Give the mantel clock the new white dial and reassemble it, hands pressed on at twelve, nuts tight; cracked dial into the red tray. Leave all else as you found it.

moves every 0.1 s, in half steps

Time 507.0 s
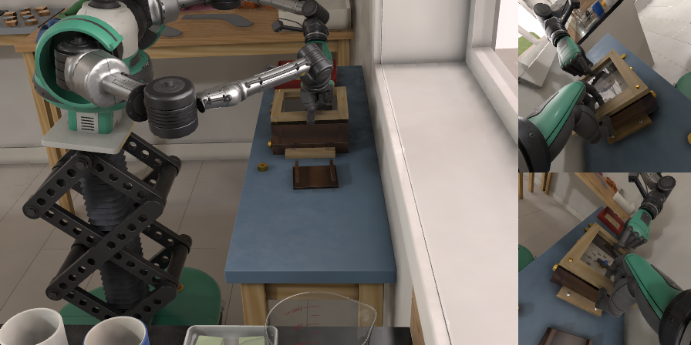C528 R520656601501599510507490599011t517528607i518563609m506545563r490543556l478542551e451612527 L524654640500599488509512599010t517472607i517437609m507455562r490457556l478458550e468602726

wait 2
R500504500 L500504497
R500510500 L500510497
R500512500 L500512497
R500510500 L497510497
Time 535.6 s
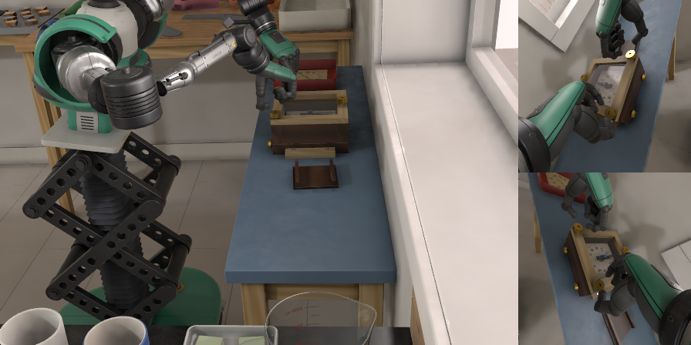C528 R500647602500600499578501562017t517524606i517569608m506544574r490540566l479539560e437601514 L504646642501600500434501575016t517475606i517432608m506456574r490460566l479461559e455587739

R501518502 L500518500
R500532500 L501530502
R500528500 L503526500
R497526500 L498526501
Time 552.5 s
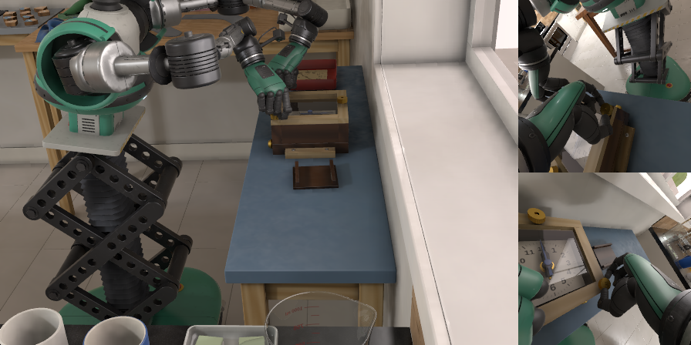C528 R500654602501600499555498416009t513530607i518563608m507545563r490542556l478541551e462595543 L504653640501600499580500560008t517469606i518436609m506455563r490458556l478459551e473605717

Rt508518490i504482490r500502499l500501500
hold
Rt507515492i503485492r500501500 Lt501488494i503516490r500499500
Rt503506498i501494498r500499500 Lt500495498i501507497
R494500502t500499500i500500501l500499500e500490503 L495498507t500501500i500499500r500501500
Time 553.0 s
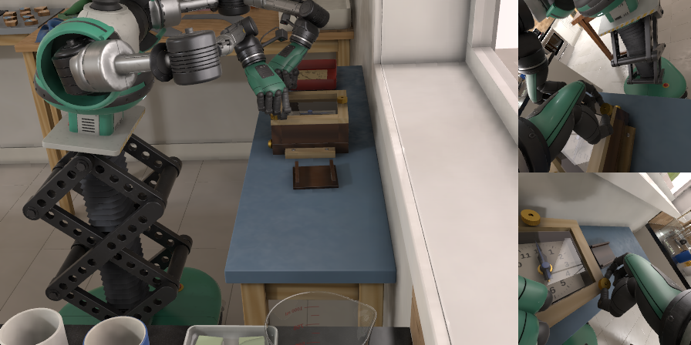C528 R500654602501600499553498415009t513530607i518563608m507545563r490543556l478542551e462594544 L504653641500600499582500557008t517469606i517436609m506455563r490457556l478458551e474605716

Rt500498500i500501500r500499500e500484506 Lr500501500
R494498502500496503500t500498500i499502500 L495498507500496500500t500503500i500498500
R498498501501460502500t500497500i500502499 L498498504502458499500t500503500i500498500
R502498499500416500500t500496500i499505499m500500501r500500501l501500501 L501500504502414499500t501506501i500495499m500500501r500500501l500500501
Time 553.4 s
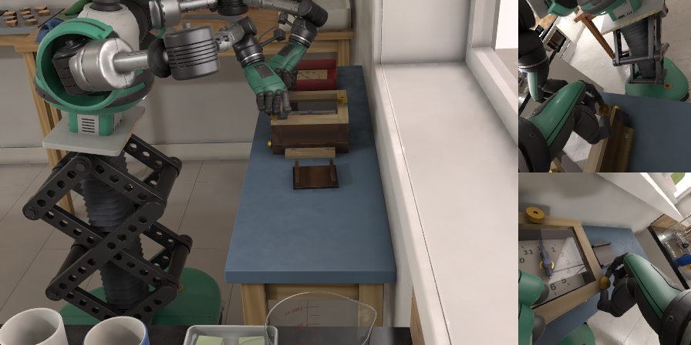C528 R500654602500600499561499421013t513527607i517566609m507545563r490542556l478541551e461592542 L504653641500600500575500566013t516472606i517434609m506455563r490458556l478458551e472606719

R500498497500392500500t502497500m500499505r500498503l501500503e445496418 L500500506500390500500t501504500m500501505r500500503l500502504
R499498498500388500500t503499500m499498507r500499506l501499503 L498498504500386500500t500502500m500502507r500501503l500501503
R500498500502390499500i500501500m499499507l501498506e427510415 L500498503499390498500m500501507r500501507l501502505e444476567
R502498499502396499500i500499500m499500506r500500503 L498498501499396498500i500501500m500500506r500501505l500500503
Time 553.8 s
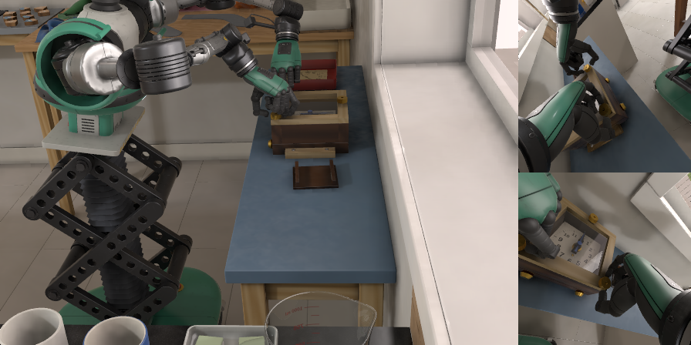C528 R500654602500600498599500488017t516525607i517570608m506543570r490540561l479540555e448592525 L504653642501600501506499600017t517476606i517429608m506457570r490459560l478460555e462604735

R503498497502402499500t501500500r500500502l500500503 L498498501499402498500r500500504l500500503
R502500499503406500500m500500503r500500502l500500502e447518456 L497500503499406498500r500500502l500500502
R503500500503416500500r500500502 L498498501499416498500m500500501r500500502
R503498500502448499500r500500502 L500498500497448500500r500500502
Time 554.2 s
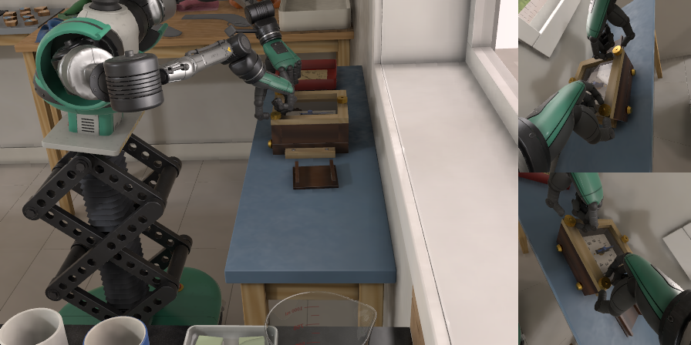C528 R500654602499600498585501552017t517525607i517569608m506543574r490540564l478539559e438595516 L504653643501600500443500582017t516476606i517431608m506457574r490460565l478460558e456599740

R503498500r500500502 Ll501500501
hold
hold
R500502500t501503500i501496500 L498500501t501497500i500504500l500501501
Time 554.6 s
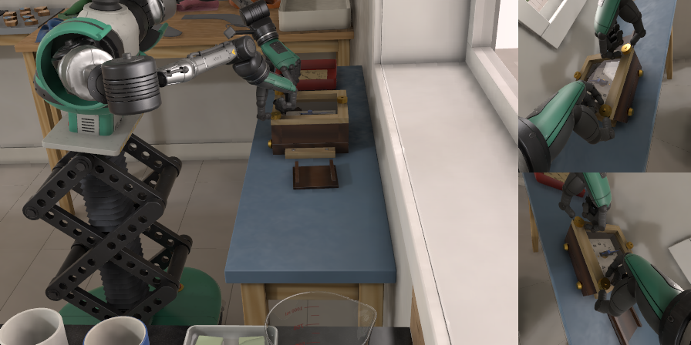C528 R500654602500600499581501559017t517525607i517569608m506543574r490540566l478539559e437596515 L504653642501600499436501577017t516476606i517431608m506457574r490460566l479460559e456599740

Rt501505500i501495500 L498502501501500502500t501495500i500505500
R500502500i501495500 Li501505500
R500500500500502500500i500495500 L500500500500502500500i501505500
Rt499497500i500495500 Lt500502500i500501499
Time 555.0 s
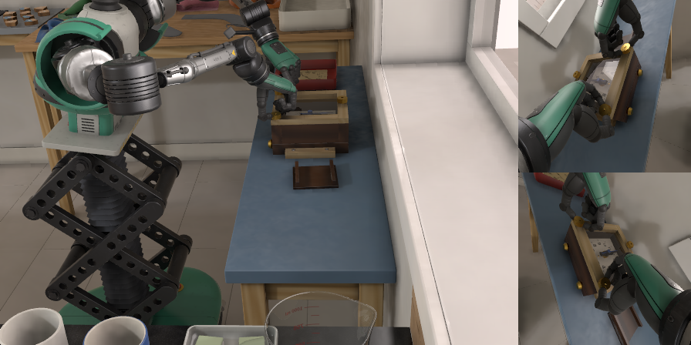C528 R500655602500600499581501559010t517528607i518564608m506543574r490540566l478539559e437596515 L504653643500600500436501577010t517472607i518435608m506457574r490460566l478461560e456599740

R500500500500508500500t500501498i500497498 L500500500500508500500t500496497i501507496m500500499r500500498l501499499
R499502498500538500500t501509496i502491495m500500497r500500498l500501498e511506507 L499500498502538499500t501488495i502513493m500500497r500500497l501500497
R496502498500570500500t502516493i503485491r500500497l501500497 L499500498500570500500t501483493i503517491l501500497
R496500498500590500500t502517493i503483491m500500497l501501497 L497500497501590502500t501485494m500500497r500500497l501500497
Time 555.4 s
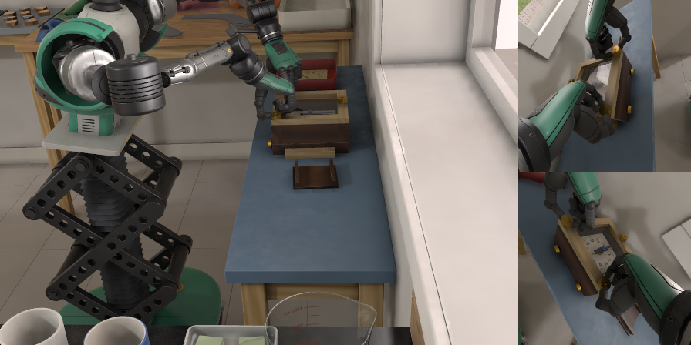C528 R500655602500600499593501536010t515529606i518564608m506543572r490540564l479539558e440597517 L504653643501600500458500591009t518470606i517436608m506457571r490460564l479461557e456600740

R496500498500598500500t504518492i503481490m500500497r500500497l501501498 L497500497501600502500t501484493i504519490m500500497r500500497l501500497
R496500501500604500500m500500497r500500497l501501498 L496500495498606501500t500484492m500500497
R494500502498610501500t507517492m500500497l500500498e575476583 L492500496498610501500i504519489m500500497r500500497l500500498
R495500504497614500500m500500497r500500497l500500498 L490500498500614500500m500500497l500500498
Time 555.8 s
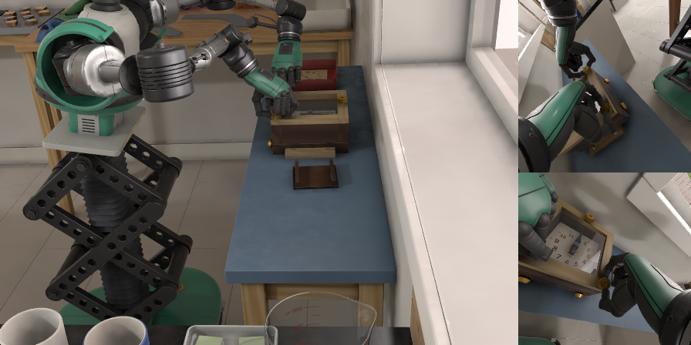C528 R500654602500600500593500464008t510530606i523562608m506543568r490540561l479540555e453594529 L505653642501600500530500595008t521470606i518436608m506457568r490460560l479461554e465605731

R493500504496614501500t511517491m500500497l500500498e562468599 L493502498500616500500
R493500504498598501500e542458587 L493502501500600503500t497484491m500500497r500499498l500499498
R494500502498556501500t515516491i498482489m500500497r500501498l500501498e519464554 L494502502501558502500
R493500501498522501500 L492500506
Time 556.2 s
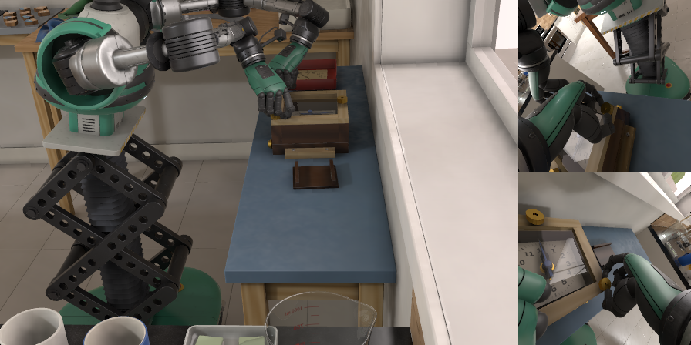C528 R500654602501600499554499416006t506532606i523562609m506543565r490541558l479540553e461587545 L505653640500600499581500558008t521469606i518436608m506457564r490459558l479460552e474607716

R493500501498506501500t518516490i499482488m500501498 Lm500499499r500499498l500499499
Rr499501499l500501499
Rt513516490i503483489m500502499 Lt498490495i502512494r500499500
Lt500497499i501501499m500501500r500501501l500501501
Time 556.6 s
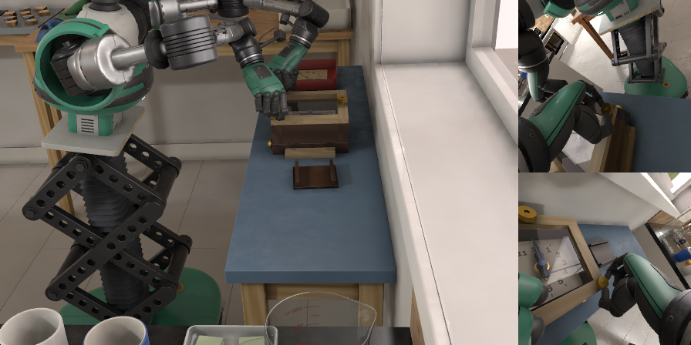C528 R499654601501600499552498415007t512532606i518562608m506544563r490542557l478542551e461587545 L504653640501600499582500558008t520470607i518437608m506456563r490458556l478459551e474607716

Ri504483491r500501499 Lt501500500i500498500m500501501
L495498509t501501500i500498500
L498498507501482502500t501502500i500498500
L500500506500438500500t501503500i500498499
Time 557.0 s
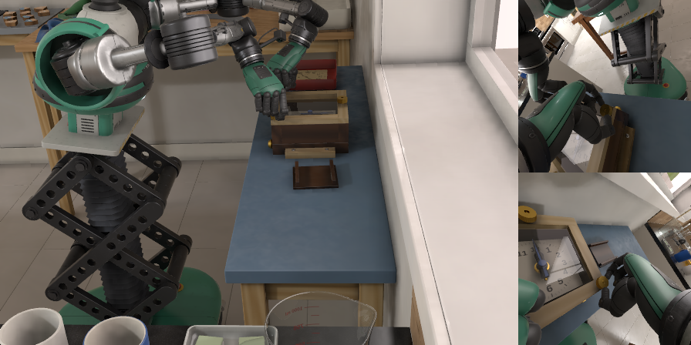C528 R499654601501600498552498415007t512532606i518562608m506545563r490542556l478542551e461587545 L504653641500600500579500561011t520472607i517434609m506457564r491459558l478460552e473607717

L501502507502398499500t499505499i499495499m500500503r500500502l501500502
R505500509 L501500510500382500500t498505499i499496499m500500506r500500504l501502503e441488591
L501500507499382498500t498502499m500500506l501501505e441478578
L501500504499390498500m500500506r499499504
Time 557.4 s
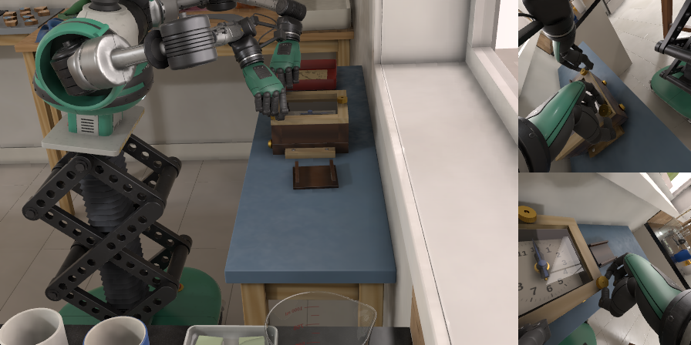C528 R499654601501600498552498415007t512532606i518562608m506545563r490542556l478542551e461587545 L504653642501600501514499599018t518477606i517430608m506457569r491460561l479462555e463605734

Rt513516490i503484491r500501500 L501498504497398500500t499498500m500500504r499500504l500500502
L500498506497404500500i500501500r500500502l500500502
L500500506499406498500m500500502r500500502e482474515
L501500504499418498500r500500502
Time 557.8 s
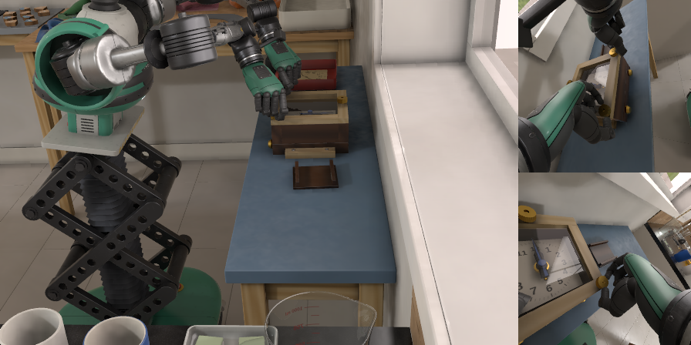C528 R498654601501600498552498415007t513532606i518562608m506545563r490543556l478542551e461587545 L503653642500600501446500584016t517475606i517431608m506457574r490459564l479461558e456600740

L503498500499452498500l500500501
hold
hold
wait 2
L503502503
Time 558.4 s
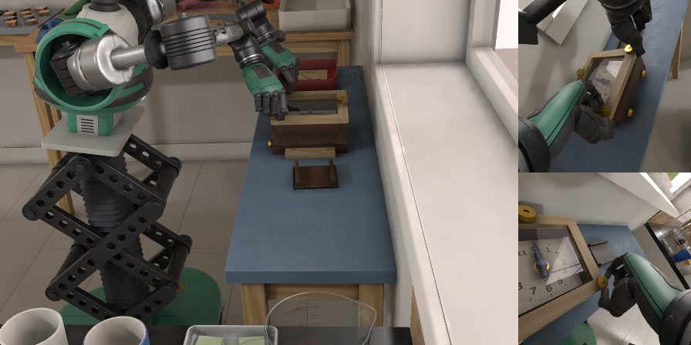C528 R498654601501600498552498415007t513532606i518562608m506545563r490543556l478542551e461587545 L504653642501600500430500571016t517475606i517431608m506457574r490459566l478461559e456599740

L504504505
L504504507
hold
hold
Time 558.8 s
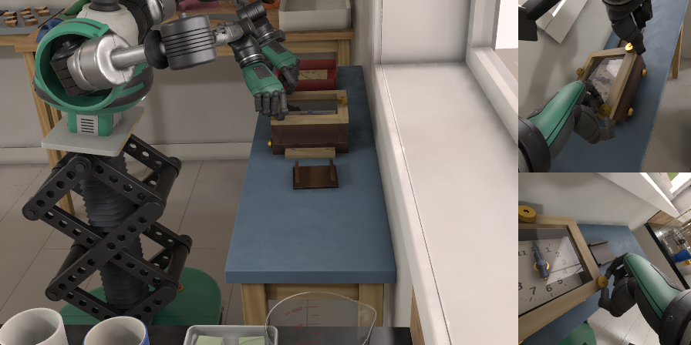C528 R498654601501600498552498415007t513532606i518562608m506545563r490543556l478542551e461587545 L504653643501600500430500571016t517475606i517431608m506457574r490459566l478461559e456599740

hold
Lt500495500i500505500
L504502502
Li500505500
Lt500501500i500501500
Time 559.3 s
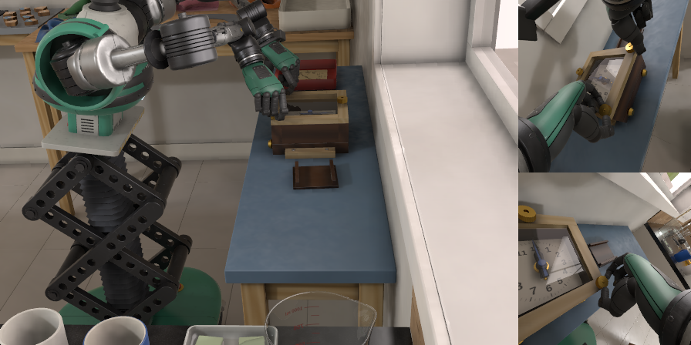C528 R498654601501600498552498415007t513532606i518562608m506545563r490543556l478542551e461587545 L504653643501600500430500571010t517472607i517435608m506457574r490459566l478461559e456599740

L501502502498502501500t500497498i501505498m500500498r500500499l501499499
L501502502498508501500t501490496i502510495m500500497r500500497l501499498
L501502502500538500500t502485493i503515492m500500497l501500497
L503502500500570500500m500500497r500500497l501500497
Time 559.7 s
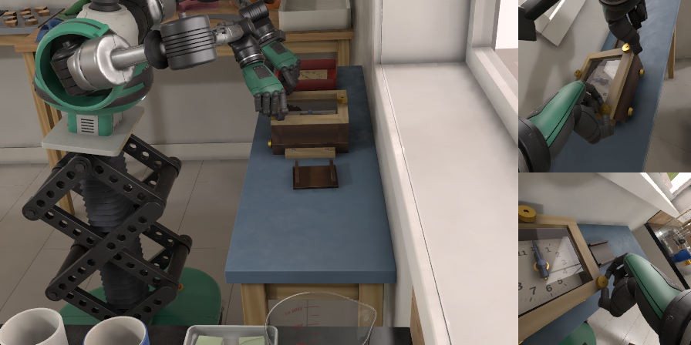C528 R498654601501600498552498415007t513532606i518562608m506545563r490543556l478542551e461587545 L504653643501600500438500579009t518471606i518436607m506457572r490459564l479461557e456600740

L502502499500588500500t501483492i503518491m500500497r500500497
L500502500498596501500m500500497r500500497l500500498e525538479
L502502499498600501500t499485493i500517491m500500497r500500497l500500498
L506502500498606501500t500483492m500500497l500500498
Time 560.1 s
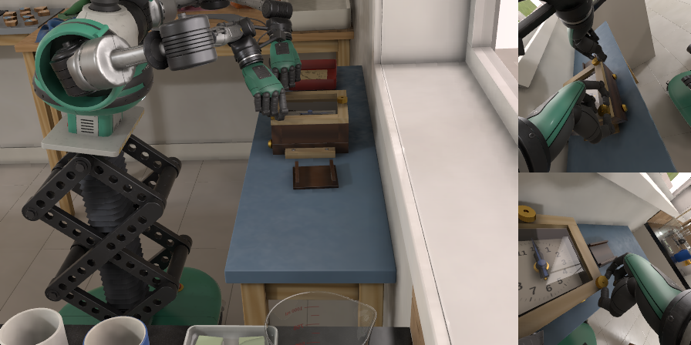C528 R498654601501600498552498415007t514532606i518562608m506545563r490543556l478542551e461587545 L503653642500600500500500600006t520470606i528440607m506457568r490460560l479461554e461606736

L508502501500612500500t500482491m500500497r500499497l500499498
L508504501500614500500i495515490m500500497l500499498
L507504499498602501500t496484491r500499498e548504418
L510502497498560501500
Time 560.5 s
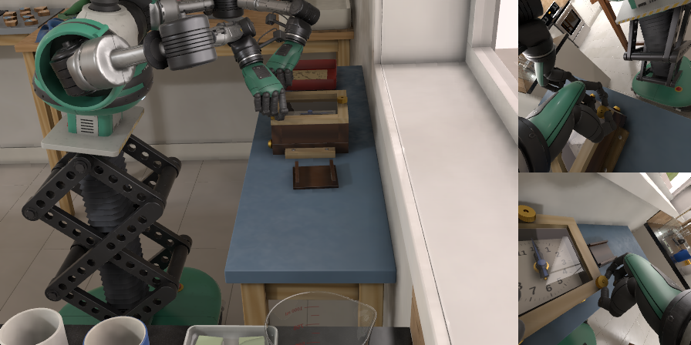C528 R498654601501600498552498415007t514532606i518563608m506545563r490543556l478542551e461587545 L503654642500600499571500571002t525466605i526441607m507457564r490459558l479460552e471610722

Lt495484491i496516491m500499499r500499498l500499499
hold
hold
Rt508511495i502488494 Lt497491495m500499499r499499500l500499500
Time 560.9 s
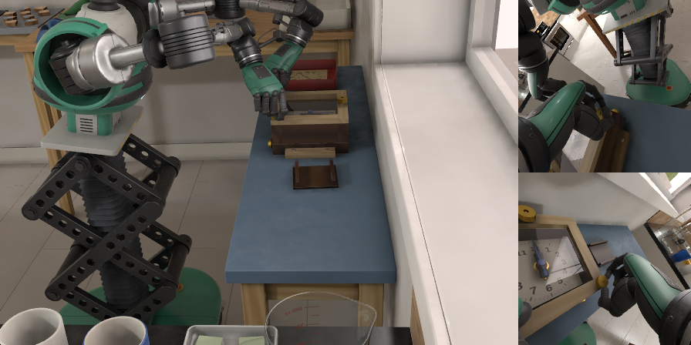C528 R498654601501600498552497415007t514532606i518563608m506545563r490543556l478542551e461587545 L501653643500600499577501564000t524456600i519441608m506456563r490458556l478459551e472609720

Rt502502499i500496499e502488512 L520500493t497501503i501508494m500500503r500501502l500501501
R508498509t500499500i500501500e501480510 L522500495502498499500t495514507i499496498m500500506r500502506l501502505
Rt500498500e499480514 Lt494522508i498489500m500501510r500502508l501502507
Rt500497500i500501499 Lt493525508i498488500r500501507l501501506
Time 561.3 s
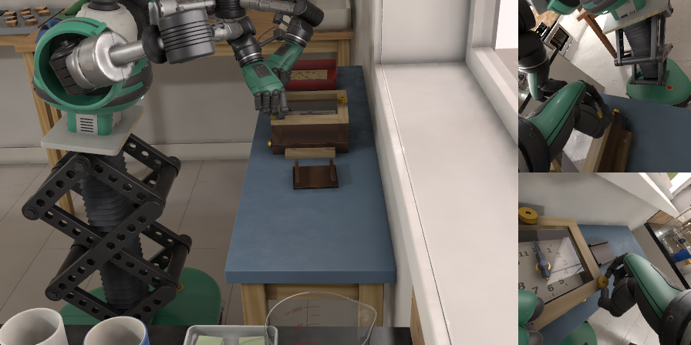C528 R499653602501600498552498415009t514531606i518566609m506545563r490543556l478542551e461584546 L502653641500600499578501563000t526455599i518438607m507456569r490460561l479461555e472609719

R505500503t499496500i500501499 L520500502t491528509i499492501m500500505
R507486502t500493500i500505499m500499503r500499502l500499501 L522488505t488530508r500500502l500500502
R507470499t501489501i499511498m500499506r500500504l500500503 L526476507502494499500t486531507
R502464490500490500500t501487502i498513500r500499504l500499503e485490479 L531474500500482500500t483527502
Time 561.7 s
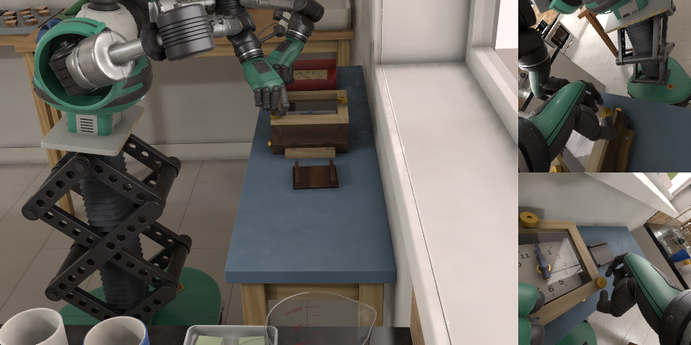C528 R499650602501600499552498415020t514523607i517572608m506544565r490543558l478541552e460582546 L504650642501600499576500565023t517482608i517430607m507456574r490460566l479461559e472608719

R490464479500478500500t501491502i498508501m500500506r500497504l501498506e474492457 L522480489501468502500t497499499
R474462457500460500500m500500505r500497504e451492426 L524484482503450500500t503488498
R464462439500442500500t501499500m500499505r500499505l500500503e422494398 L530490480502438499500t505487498
R459466430500432500500l500500502e396506381 L535498479499432498500t503493499
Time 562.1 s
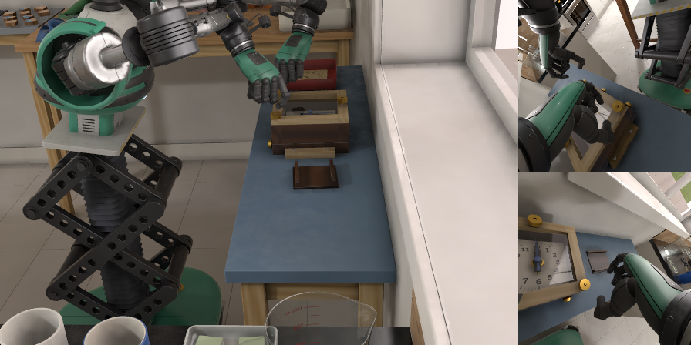C528 R495643594501600499573499432032t515515608i515580609m506544572r490540563l478540558e450581531 L510647639500600500551500586020t515478606i517430607m507456574r490460566l479461559e472606720

R460466427500428500500r500500502 L539500478499430498500
R461466426500428500500r500500501 L542500478500428500500
R461464426498428501500 L539498478500428500500e493480511
R460464424498428501500 L538496476500428497500e494472508
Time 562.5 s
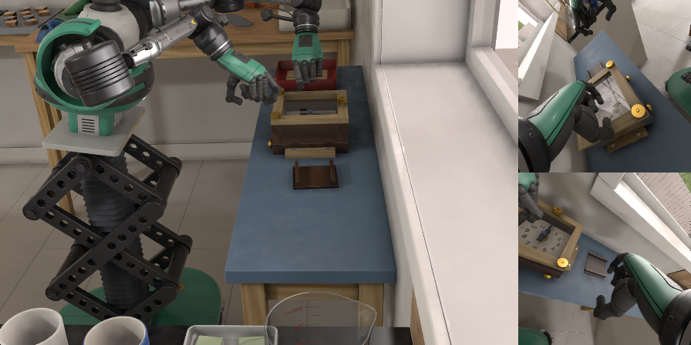C528 R487636579500600499597500478032t515515608i515580609m506543574r490540566l478540559e422590508 L518647634499600500502500600017t517476606i517430607m507456574r490460566l479461559e470604723

R460466427500430500500 L538496476500430497500e499472498
R466470437500438500500 L538498476499430498500e500472494
R475478451500452500500 L539498478499428498500e504466486
R487486472500472500500 L540498479502428499500i500501500
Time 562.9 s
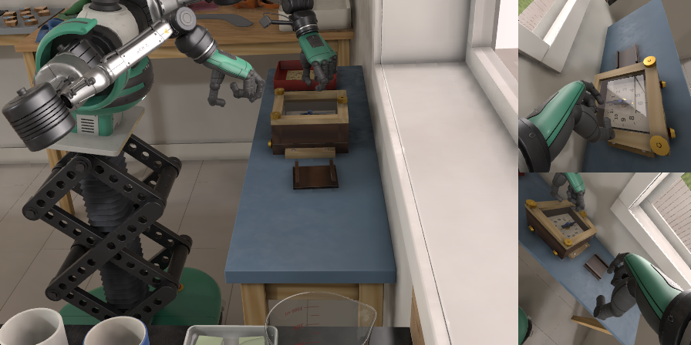C528 R479630566500600500598500522032t515515608i515580609m506543574r490540566l478540559e397604503 L526646629500600500452500588017t517476606i517430607m507456574r490460566l479461559e470598722

L539498478502430499500
R502500499498498501500 L539498478500430497500
L539498478500428497500
L539498478502428499500e518476438
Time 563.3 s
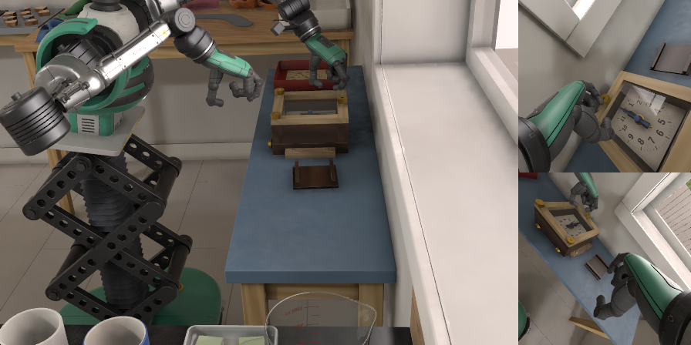C528 R479629565500600499596500526032t515515608i515580609m506543574r490540566l478540559e396605503 L534646624500600499415500553017t517476606i517431607m507456574r490460566l479461559e474592713

L536498478502432499500e519480429
L531496481502442499500e514482433
L524498485502454499500
L515498493500474497500
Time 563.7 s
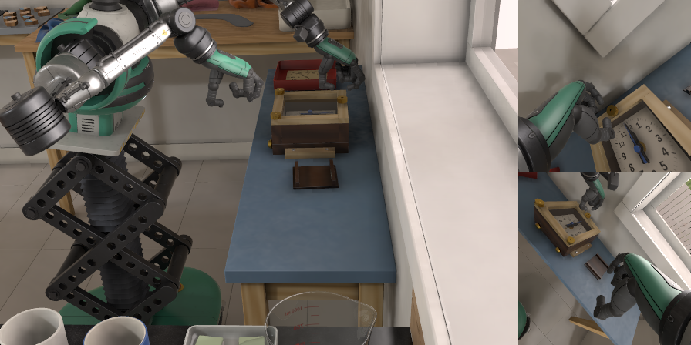C528 R479629565500600499596500526032t515515608i515580609m506543574r490540566l478540559e396605503 L541645620500600499401500513017t517476606i517431607m507456574r490460566l479461559e477589700

hold
hold
hold
L499498498
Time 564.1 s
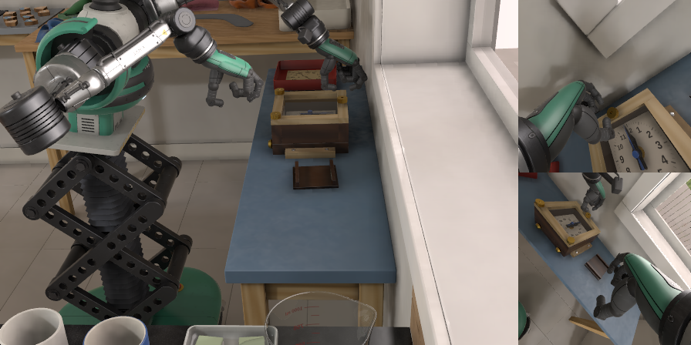C528 R479629565500600499596500526032t515515608i515580609m506543574r490540566l478540559e396605503 L542646620501600499400501509017t517476606i517431607m507456574r490460566l479461559e477589699

hold
L499498498
L497496497
hold
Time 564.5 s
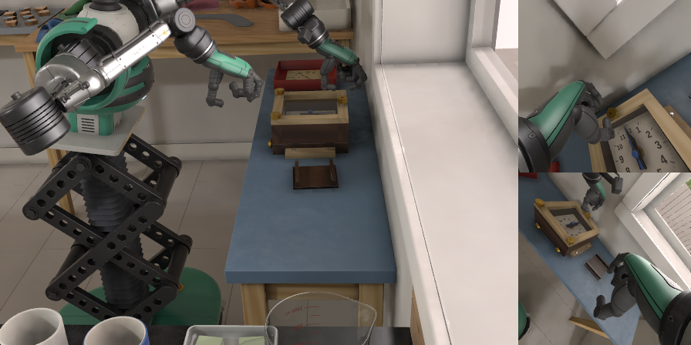C528 R479629565500600499597500526032t515515608i515580609m506543574r490540566l478540559e396605503 L542645619501600500400501510017t517476606i517431607m507456574r490460566l479461559e477589698

hold
hold
L499514498
L499526498
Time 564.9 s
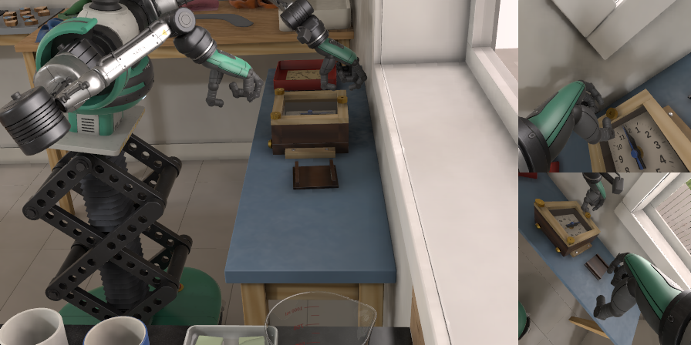C528 R479629565500600499597500526032t515515608i515580609m506543574r490540566l478540559e396605503 L541646619501600500400501510017t517476606i517431607m507456574r490460566l479461559e477589698

L500530500
L500524500
L498520501
L498518501
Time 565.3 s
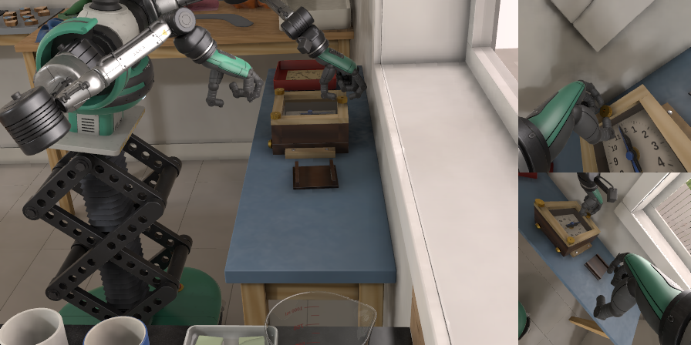C528 R479629565500600499597500526032t515515608i515580609m506543574r490540566l478540559e396605503 L541652619501600499400501510017t517476606i517431607m507456574r490460566l479461559e478591698

hold
L500504500
hold
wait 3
L500500503
